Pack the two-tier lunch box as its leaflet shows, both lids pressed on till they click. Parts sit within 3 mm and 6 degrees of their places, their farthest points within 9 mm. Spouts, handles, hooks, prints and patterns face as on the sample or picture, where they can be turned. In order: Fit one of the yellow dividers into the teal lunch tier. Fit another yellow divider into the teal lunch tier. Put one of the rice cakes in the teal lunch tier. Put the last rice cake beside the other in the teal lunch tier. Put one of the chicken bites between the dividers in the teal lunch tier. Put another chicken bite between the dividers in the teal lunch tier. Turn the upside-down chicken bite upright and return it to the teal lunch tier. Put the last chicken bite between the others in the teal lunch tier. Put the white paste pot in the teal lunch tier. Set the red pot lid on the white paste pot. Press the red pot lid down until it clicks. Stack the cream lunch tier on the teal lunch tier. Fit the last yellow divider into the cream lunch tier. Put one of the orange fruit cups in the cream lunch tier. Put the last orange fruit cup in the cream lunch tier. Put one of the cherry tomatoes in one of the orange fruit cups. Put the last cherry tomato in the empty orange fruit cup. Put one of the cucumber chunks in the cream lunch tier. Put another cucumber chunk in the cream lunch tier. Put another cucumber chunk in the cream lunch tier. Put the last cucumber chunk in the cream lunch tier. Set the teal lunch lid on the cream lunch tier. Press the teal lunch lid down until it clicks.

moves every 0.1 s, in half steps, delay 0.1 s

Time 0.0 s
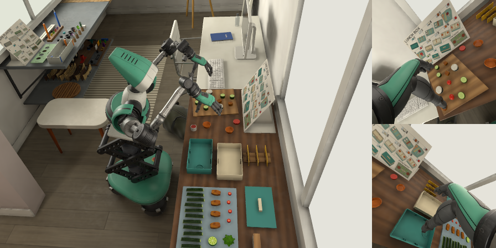C544 R515768551500600501600500492096t515488623i521606624m504606625r487607622l472604602e435770511 L509780651500600500400500508096t515512623i521394624m504394625r487393622l472396602e456769725

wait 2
Ri501500500r500489501l500498501
Ri502500500m501500500r500458494l502476507
Ri502500500m502500500r502437467l506446496
Rm502500500r503450448l507439468
Rl505462455
Rl501489465
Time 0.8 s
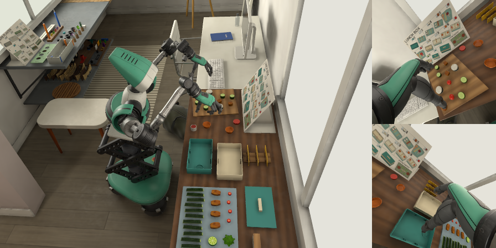C544 R515768551500600501600500492096t515488623i523605624m506606625r490540580l478541586e435770511 L509780651500600500400500508096t515512623i521394624m504394625r487393622l472396602e456769725

Rl500500486
Rr500501495l501500495
Rl501501497 L497486508
Rr500500498l501500498 L492466521500502500500
Rr500500499l500501499 L483468546500504500500
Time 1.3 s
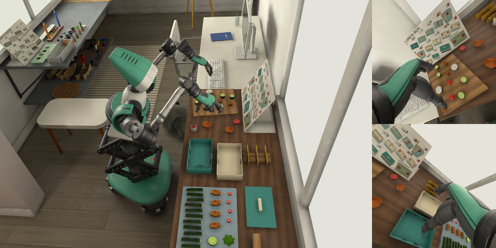C544 R515768551500600501600500492096t515488623i523606624m506606625r490540567l479538561e435770511 L509779651500600500400500508096t515512623i521394624m504394625r487393622l472396602e456769725

R497498501 L474490576500504500500
L468510596500506500500
L464518602500506500500
L465518601500506500500
L466518599502506501500
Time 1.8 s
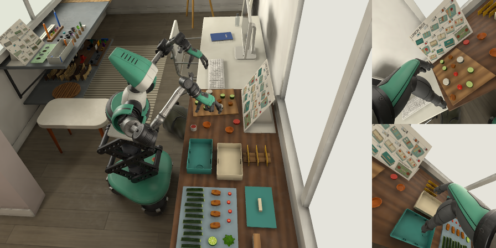C544 R515768551500600501600500492096t515488623i523606624m506606625r490540566l479539560e435770511 L501777673501600500401501513096t515512623i521394624m504394625r487393622l472396602e441779740

L466518599502508501500
L464516598502508501500
L466516599502506501500
L466518599502506501500
L466518599500506500500
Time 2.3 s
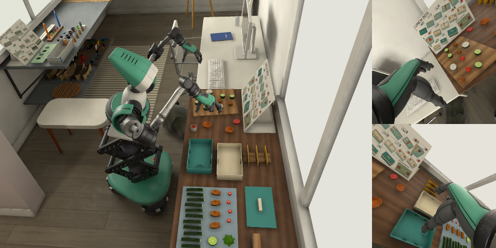C544 R515768551500600501600500492096t515488623i523606624m506606625r490540566l479539560e435770511 L492782699501600501402500519096t515512623i521394624m504394625r487393622l472396602e422791750

L466516599500506500500
L467518597500506500500e438540508
L467524593502506501500e445540505
L476534572502506501500e452536501
L486540541e458530499
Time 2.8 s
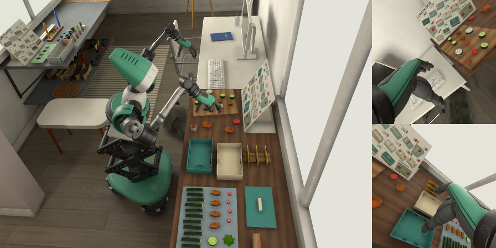C544 R515768551500600501600500492096t515488623i523606624m506606625r490540566l479539560e435770511 L484787722501600501403501524096t515512623i521394624m504394625r487393622l472396602e408800752

L494534517e472520499
L498518503e487510499
Le497502498
hold
hold
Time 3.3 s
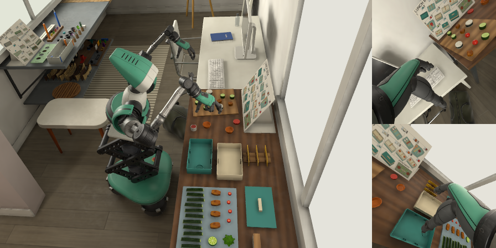C544 R515768551500600501600500492096t515488623i523606624m506606625r490540566l479539560e435770511 L482794727501600501403500526096t515512623i521394624m504394625r487393622l472396602e402805751

B502497500
L500498500 B508491500
B516482500
B523473499
B529465499
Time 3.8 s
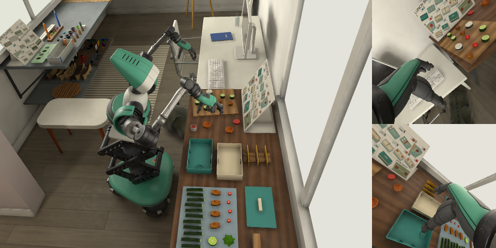C544 R520767545500600501600500492096t515488623i523606624m506606625r490540566l479539560e440770504 L487794721501600501403500526096t515512623i521394624m504394625r487393622l472396602e407804744

B534459499
B538456500
B539454500
B538455499
B535458499
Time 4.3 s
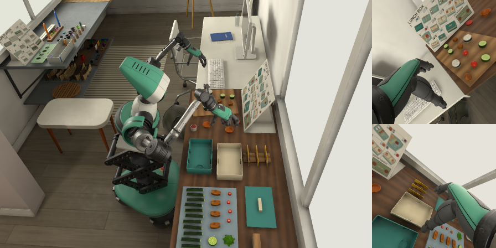C544 R537768519500600501600500492096t515488623i523606624m506606625r490540566l479539560e457770480 L505794696500600501403500526096t515512623i521394624m504394625r487393622l472396602e425804720

B532463499
B527469500
B520477500
B512486500
hold
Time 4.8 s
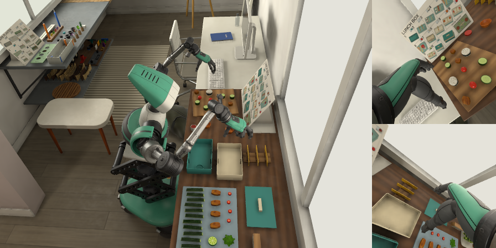C544 R549769503500600501600500492096t515488623i523606624m506606625r490540566l479539560e468770464 L517793679500600502403500526096t515512623i521394624m504394625r487393622l472396602e436804704

hold
hold
hold
hold
hold
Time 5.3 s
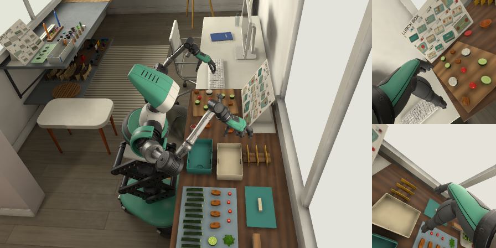C544 R548768504500600501600500492096t515488623i523606624m506606625r490540566l479539560e468770464 L516793680501600501403500526096t515512623i521394624m504394625r487393622l472396602e436804704

hold
hold
hold
hold
hold
R497492501 L497492501e493490500
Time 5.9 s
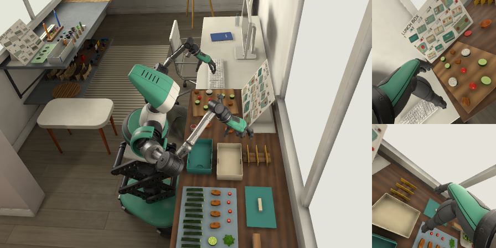C544 R548768504500600501600500492096t515488623i523606624m506606625r490540566l479539560e468770464 L516793680501600501403500526096t515512623i521394624m504394625r487393622l472396602e436804704

R494476501e505490503 L494478501e477462499
R493456500499500497500e506480506 L494460501499500497500e464436501
R494450498e506470509 L496450500e467426500
R496438500e501456513 L498440499e476420501
R499450502e500456512 L498448499e480428502
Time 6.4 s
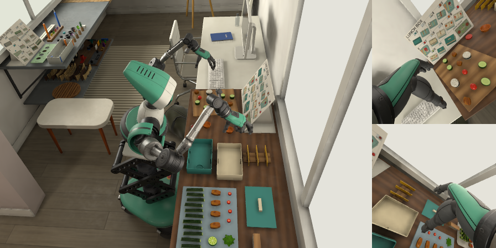C544 R547756504501600501600499492096t515488623i523606624m506606625r490540566l479539560e469763466 L515783680502600501404501526096t515512623i521394624m504394625r487393622l472396602e430789704

R502460501e497460508 L500458500e483438501
R503460499e494458506 L502458501e483438501
R501456498e493456507 L502456501e483434501
R500460500e494458506 L500458500e483438501
R500462500e496460507 L500460500e486440500
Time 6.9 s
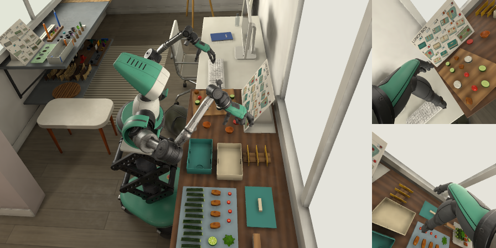C544 R547745504501600501600499492096t515488623i523606624m506606625r490540566l479539560e468752468 L515771680501600501404501526096t515512623i521394624m504394625r487393622l472396602e426773705

R503462499e496460507 L503462499e487440501
R506468499e496462507 L503466499502500501500e486438500
R504476500e495466504 L503474499e481440500
R503490499499500502500 L503488499e482456498
R503498499 L503496499500500500500e494478498
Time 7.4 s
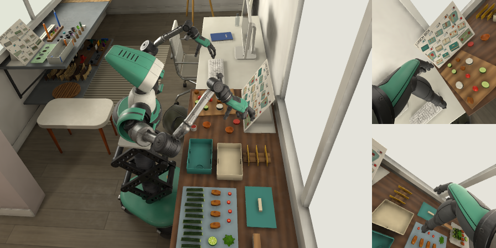C544 R548738504501600501600499492096t515488623i523606624m506606625r490540566l479539560e467744470 L516764680501600502404500526096t515512623i521394624m504394625r487393622l472396602e423760705

R503504499
hold
hold
hold
R497496501503500499500
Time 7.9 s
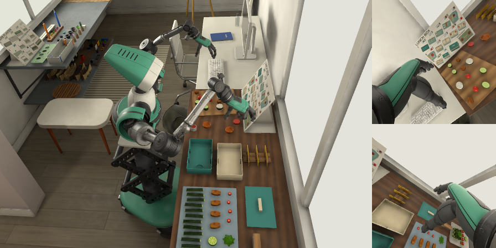C544 R548739504500600501600500492096t515488623i523606624m506606625r490540566l479539560e467743470 L517764680501600502404500526096t515512623i521394624m504394625r487393622l472396602e422757704

R501500506506500499500
R504504512510502499500
R506506520514504500500
R510508530520504498500
R510510540527506498500
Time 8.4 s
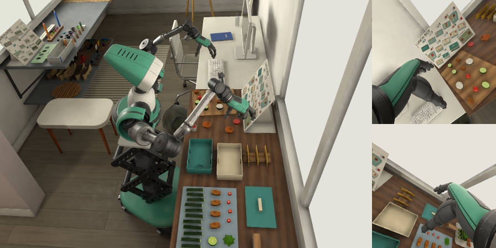C544 R550740508501599511599500490096t515488623i523606624m506606625r490540566l479539560e468745470 L516764680501600502404500526096t515512623i521394624m504394625r487393622l472396602e422757704

R511512547534508498500e499512494
R510510551542508501500e495510492
R509510557548510502500e500518493
R509508565555514506500e502522494
R507504571562516511500e499518494
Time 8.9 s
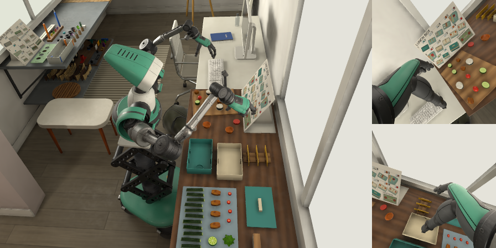C544 R552742522502590543598506483096t515488623i523606624m506606625r490540566l479539560e468748469 L516764680501600502404500526096t515512623i521394624m504394625r487393622l472396602e422757704

R505498571569516515500e495518490
R500496571574518521500e499524490
R498486570579520529500e498528492 Le496494500
R497484564582522538500e498530492
R496472559588522544500e492524490
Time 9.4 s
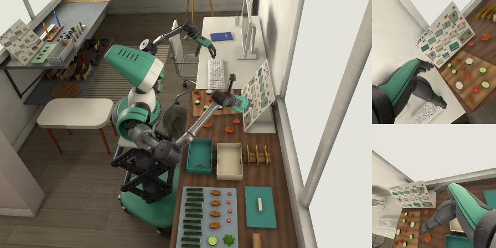C544 R552739542499546589590538481096t515488623i523606624m506606625r490540566l479539560e468754467 L517764680501600502404500526096t515512623i521394624m504394625r487393622l472396602e423758704

R498476548592522556500e495532490 Le502504501
R503468537595522563500e494530491
R508476524596520573500e494536491
R512470510599520579500e490530489
R517482499599516586500e490532489
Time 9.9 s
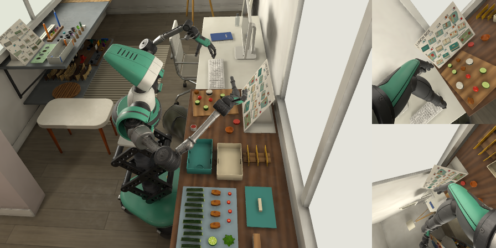C544 R554728552520461590547584526096t515488623i523606624m506606625r490540566l479539560e466763464 L517764680501600502404500526096t515512623i521394624m504394625r487393622l472396602e422757704

R522482488604514590500e489532491 Le500500500
R525468483612512589500e492526495
R524454477614510582500e495518497
R524458473611508572500e500514500
R528472468605510569500
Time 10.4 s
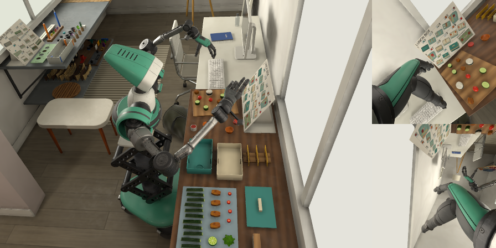C544 R562719546567435534500547589096t515488623i523606624m506606625r490540566l479539560e464768462 L516764680501600502404500526096t515512623i521394624m504394625r487393622l472396602e422757704

R530496464602510571500
R528522463599510575500
R524546466596510577500e503508502
R516568470590512575500e502506501
R507586478583516574500e502506501
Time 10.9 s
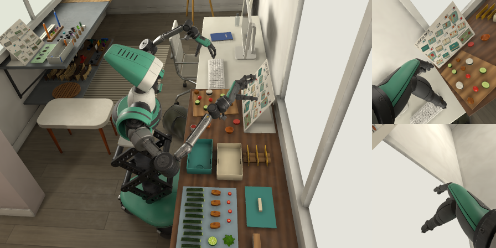C544 R570726535598487487507460591096t515488623i523606624m506606625r490540566l479539560e465770463 L516764680501600502404500526096t515512623i521394624m504394625r487393622l472396602e422757704

R495598485578518575500e502506504
R484606492572520574500e504506505
R469608497562522570500e504506505
R457608501553524569500e503506502
R448602503545526567500e503502502
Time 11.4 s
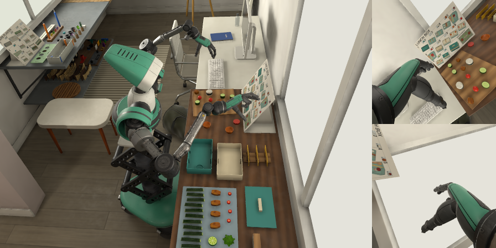C544 R564759533575565487563436544096t515488623i523606624m506606625r490540566l479539560e465773463 L516764680501600502404500526096t515512623i521394624m504394625r487393622l472396602e422757704

R441594503539528562500e503502502
R436586504532528558500e503502502
R431576504525526554500
R432566502519524548500
R436556500513522544500
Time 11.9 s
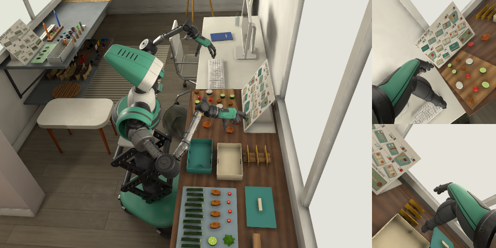C544 R547780534535593496593465513096t515488623i523606624m506606625r490540566l479539560e465773464 L516764680501600502404500526096t515512623i521394624m504394625r487393622l472396602e422758704

R442546499509518539500
R447536497506516532500
R454528497503514525500
R463522498502512520500
R472514499502508515500
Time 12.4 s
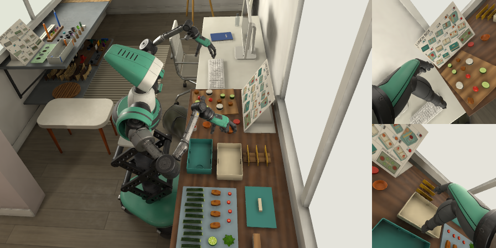C544 R531792534505600499600495496096t515488623i523606624m506606625r490540566l479539560e465775464 L516764680501600502404500526096t515512623i521394624m504394625r487393622l472396602e422758704

R482508498501504510500
R492504497500502504500
hold
hold
R502496501
R514482500
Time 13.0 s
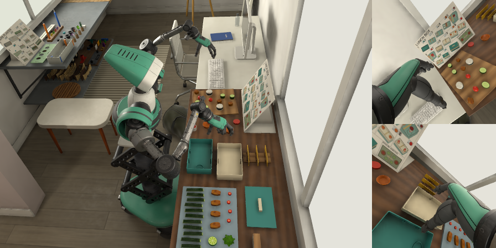C544 R529793533500600500600500494096t515488623i523606624m506606625r490540566l479539560e465775464 L516764680501600502404500526096t515512623i521394624m504394625r487393622l472396602e422758704

R532472499t500503501i500494501m500497500
R560494495t500508501i500489501m500492500
R581526492t500512501i500486501m500488500e522504521
R594546490t500512500i501488500m500488500e524510525
R596548490t500511500i501489500m500488500e527512529
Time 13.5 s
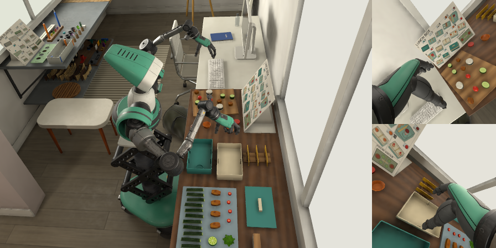C544 R542793533500600499600500494081t515498624i523592626m506596625r490540566l479539560e471775469 L516764680501600502404500526096t515512623i521394624m504394625r487393622l472396602e422757704

R596550490t500512500i500489500m500488500
R596548490t500514500i500488500m500488500
R595548492498500499500t500512500i500488500m500488500
R595548492t500510500i500488500m500488500
R591550491t500509500i500488500m500488500
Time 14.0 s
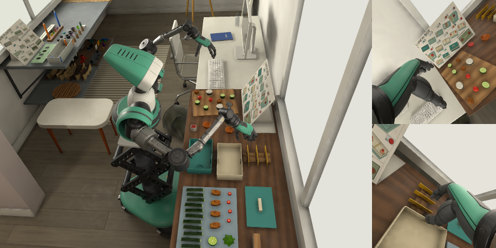C544 R565805531499600499600501494047t515515624i524576626m506579625r490540566l479539560e478778477 L516764680501600502404500526096t515512623i521394624m504394625r487393622l472396602e422757704

R582554490t500509500i500494500m500488500
R555556495t500510500i500495500m500495500
R528552497t500503500m500496500
R508532498t500504500
Rt500503499i500498499m500497499l500500499
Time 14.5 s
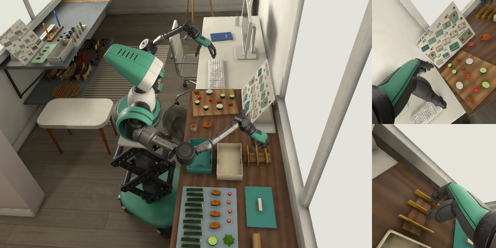C544 R582819529499600499600501494022t515528624i524563626m506565626r490540566l479539560e484782488 L517764680501600502404500526096t515512623i521394624m504394625r487393622l472396602e422757704

Rt500508498i499496498m500495498r500500498l500500498
R500500500t500501500i500501500m501500500r500500499l500500499
R501504498m500501501r500500501l500500501e500496496
R499520494500502500500r500500501l500500501e497502493
R495536492502502501500
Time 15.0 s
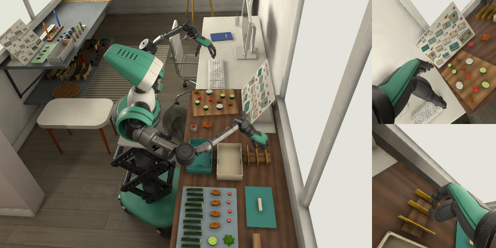C544 R582820529500600499600500494016t515531624i524563625m507563625r490540566l479539559e484782488 L516764680501600502404500526096t515512623i521394624m504394625r487393622l472396602e422757704

R496542495502502501500
R498544496
R498536499
R499528502
R499514502
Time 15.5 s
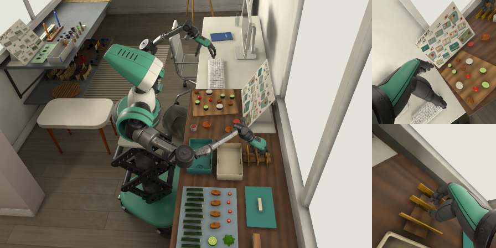C544 R582830528499600500600501492018t515530624i524563625m506563626r490540566l479539560e483786487 L516764680501600502404500526096t515512623i521394624m504394625r487393622l472396602e422758704

R500506500
hold
Rt500503500i500497500m500497500
Rt500505500i500495500m500495500
Rt500505500i500495500m500495500
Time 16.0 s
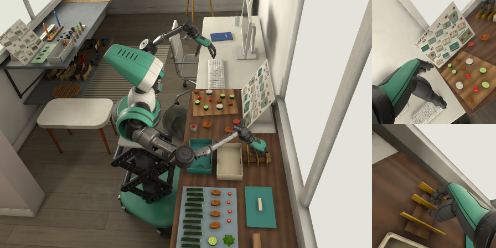C544 R582832528499600500600501492015t515532624i524562626m506562626r490540566l479539560e483787487 L516764680501600502404500526096t515512623i521394624m504394625r487393622l472396602e422758704

Rt500504500i500494500m500494500
Rt500504500i500494500m500494500
Rt500504500i500494500m500494500
Rt500504500i500494500m500495500
Rt500502499i499498499m500498499
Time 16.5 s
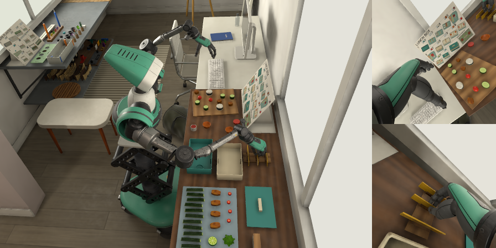C544 R582832528499600500600501492002t515537625i524554626m506554626r490540566l479539560e483787487 L516764680501600502404500526096t515512623i521394624m504394625r487393622l472396602e422758704

Rt501509497i498496498m500496497r500500498l500500499
Rt501516494i498493496m499494496r500500497l501500497
Rt502519493m499493496r500500497
Rt502519493i498492496m499492496r500500497l501501497
Rm500491496r500500497l501501497
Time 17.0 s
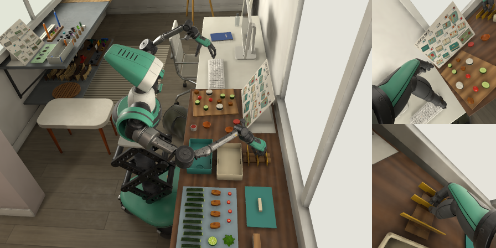C544 R582832528499600500600501492000t515539624i524552625m505552625r490540563l479539557e483787487 L516764680501600502404500526096t515512623i521394624m504394625r487393622l472396602e422758704

Rr500500497
Rr500500497l500500498
R498494499
R497470501500498500500r500501497l500500498
R492444502500494500500
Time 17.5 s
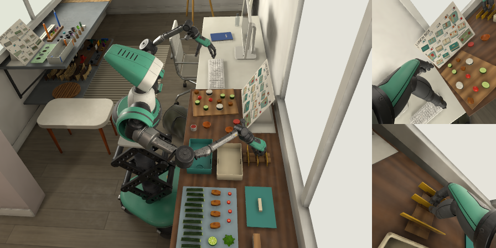C544 R582831528499600500600501492000t515539624i523552626m507552626r491540559l479540553e483786487 L516764680501600502404500526096t515512623i521394624m504394625r487393622l472396602e422758704

R471430505500484500500
R450432508500474500500r499501499l500501499
R437452510500466500500e467486448
R433476509500462500500e462492448
R430490510502462501500r500501499l500501499
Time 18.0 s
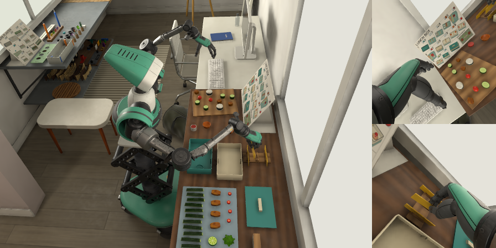C544 R571816530501600499599500513000t515539624i523552626m507552626r490541557l479541552e477782476 L516764680501600502404500526096t515512623i521394624m504394625r487393622l472396602e422757704

R430496513501462503500
R430498513501462503500
R431498511501460503500
R430498510502462501500
R431496511500462500500
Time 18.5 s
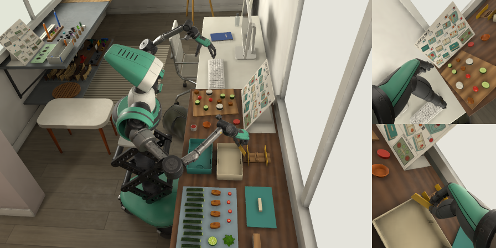C544 R555815532500600499591500542000t515539624i523552626m507552626r490542556l478542551e469783468 L516764680501600502404500526096t515512623i521394624m504394625r487393622l472396602e422758704

R430498513499462502500
R431498511501460503500
R431498511501460503500
R431498511502462501500
R430498513502462501500e470490481
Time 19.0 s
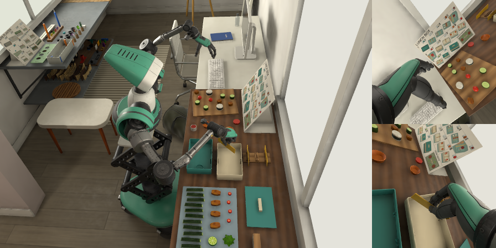C544 R537815535501600499571500570000t515539624i523552626m507552626r490542556l478542551e459783461 L516764680501600502404500526096t515512623i521394624m504394625r487393622l472396602e422758704

R431498511501462503500
R433496512499462502500
R431498511500462500500
R431498511502462501500
R431498511501462503500
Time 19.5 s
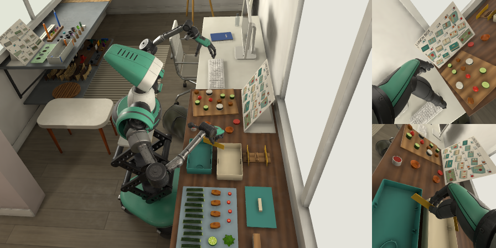C544 R517814538501600500540500592000t515539624i523552626m507552626r490542556l478542551e450781456 L516764680501600502404500526096t515512623i521394624m504394625r487393622l472396602e422757704

R431504511499462502500
R437512510499464502500
R455528507501474503500
R473542505502486501500
R489532502
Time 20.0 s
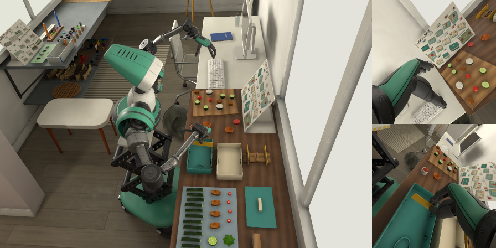C544 R503816540501600500513500599000t515539624i523552626m507552626r490542556l478542551e447781455 L516764680501600502404500526096t515512623i521394624m504394625r487393622l472396602e422757704

hold
R500500500499500502500
R500500500
hold
R501500498501498498500
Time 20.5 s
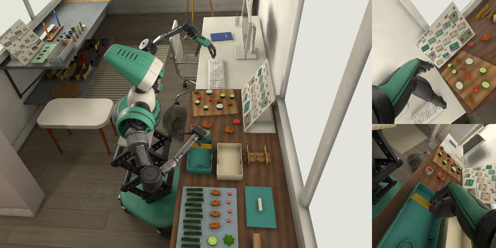C544 R502821541500600500511500599000t515539624i523552626m507552626r490542556l478542551e446782455 L516764680501600502404500526096t515512623i521394624m504394625r487393622l472396602e422757704

R499498497505494489500
R498500496508490479500
R497502498507490481500
R498504499502496489500
R500504500
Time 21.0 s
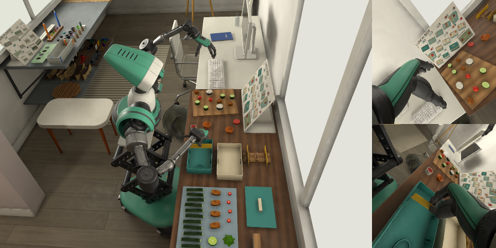C544 R502821540510599505505495600000t515539624i523552626m507552626r490542556l478542551e442781453 L516764680501600502404500526096t515512623i521394624m504394625r487393622l472396602e422757704

hold
hold
hold
R498500499
R496500500503500499500
R496500500502498501500
